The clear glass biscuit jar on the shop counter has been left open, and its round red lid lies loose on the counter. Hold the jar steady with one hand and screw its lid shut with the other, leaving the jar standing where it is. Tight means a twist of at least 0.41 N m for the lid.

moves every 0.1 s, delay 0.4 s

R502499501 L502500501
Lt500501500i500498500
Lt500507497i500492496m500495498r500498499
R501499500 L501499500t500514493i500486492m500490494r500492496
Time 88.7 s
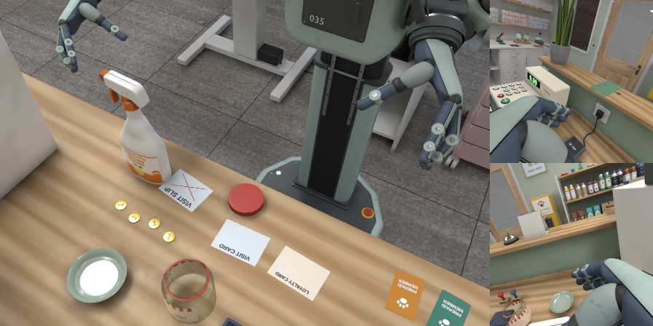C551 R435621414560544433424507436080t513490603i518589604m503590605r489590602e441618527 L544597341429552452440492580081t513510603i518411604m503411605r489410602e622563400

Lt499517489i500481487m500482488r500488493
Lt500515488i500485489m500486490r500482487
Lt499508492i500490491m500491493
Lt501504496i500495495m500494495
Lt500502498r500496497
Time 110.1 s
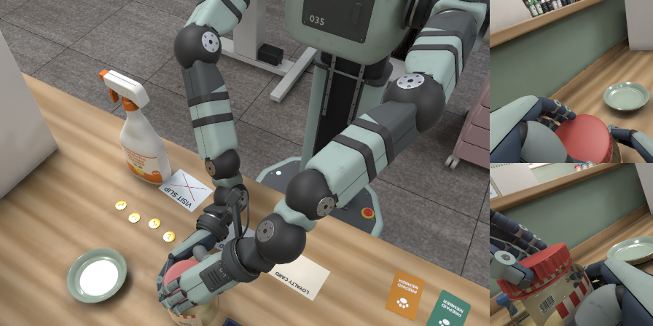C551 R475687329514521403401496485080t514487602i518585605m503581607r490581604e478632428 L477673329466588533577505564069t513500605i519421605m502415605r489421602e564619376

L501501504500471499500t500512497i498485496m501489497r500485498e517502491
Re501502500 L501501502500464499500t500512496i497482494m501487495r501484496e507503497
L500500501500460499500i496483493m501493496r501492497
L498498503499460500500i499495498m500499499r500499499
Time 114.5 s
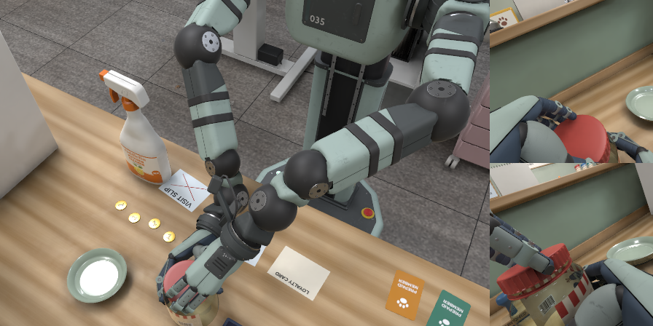C551 R475687330513521403401496485080t515487602i518585605m503582607r490581604e477632428 L477673329461588527565505576064t514496605i519423607m502416605r488420602e570619373

hold
Rt496533503i500475503
Lt498474498i498512501m501512500r502505500
L500501502499501500500t500496500i499502500m500502500r500501500
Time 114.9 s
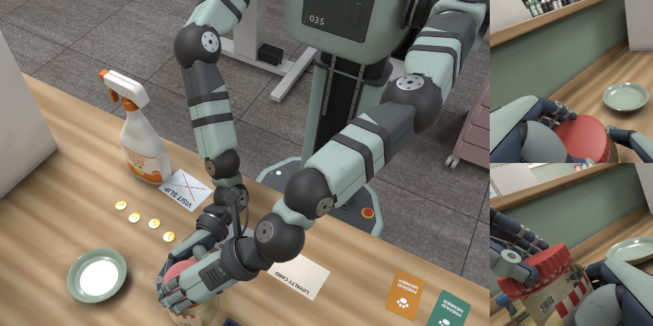C551 R475687330514521403401496485080t515487602i518585605m503581607r490581604e477632428 L477673329466588534576505564064t513497605i519424606m503416605r489420602e563620377

L500501502499502500500t500501500i500499500m500499500r500499500
L500501502499502499500
Lt500500501i500499500m500499500r500499500
Lm500499500r500499500
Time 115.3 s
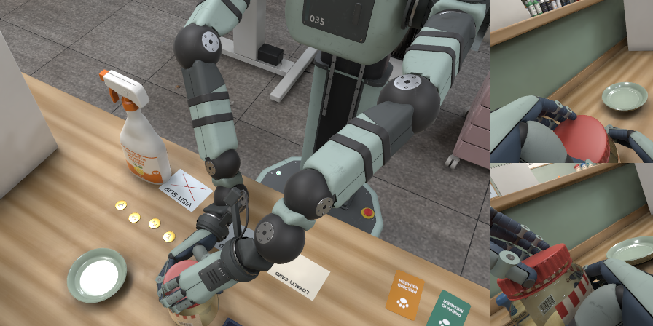C551 R475687330514521403401496485080t514487602i518585606m503581607r490581604e477632428 L477673329466588534577505564066t513498605i520423606m503415606r489419602e563620377

L500501502500496500500t500503500i499497500m500496499r500496500
L500501503500489500500t499511498i498490499m500492498r501493500
L500501503499480500500t499515495i497483495m501490495r501489498
L501501502499472499500i497481493m501492496r501491497e518506490
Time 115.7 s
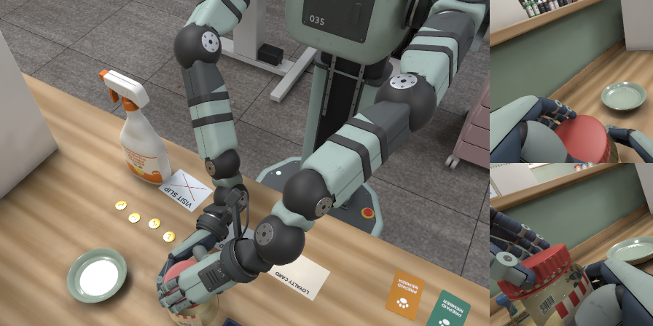C551 R475687329514521403401496485080t514487602i518585606m503582607r490581604e477632428 L477673329467588534577505563070t513500606i520421606m503413605r489418602e562620378

L501500501500467500500i496481492m501497498
L499498502500466500500i499496498
L499497502499465500500i500503501m500502501
L499497502499465500500i501506503m500502502
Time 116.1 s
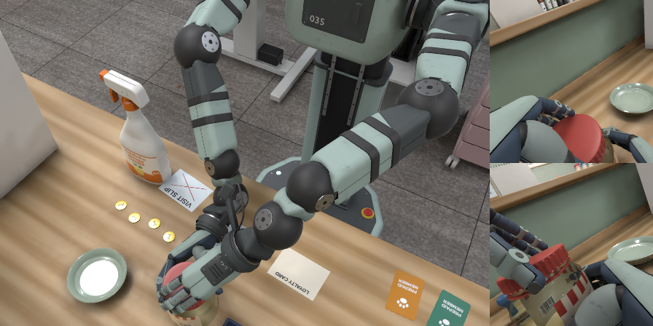C551 R475687329514521403401497485080t514487602i519585606m504582607r490581604e477632428 L477674330460588524558504581081t512513602i518408603m503404602r489408601e571620373

L500499502499466500500
L499499502500466501500m500501501
L499499501500467501500i500501500
L499498501500469500500e452505541
